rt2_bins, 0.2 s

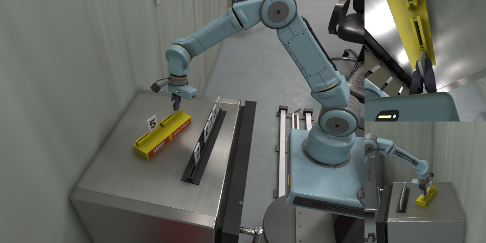R 616 46 86, 11 24 -97, 91 -42 0, 4. Camera 327 833 717, 24 -72 -65, -96 -27 -6

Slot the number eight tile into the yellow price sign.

0 128 128 128 128 128 128 181
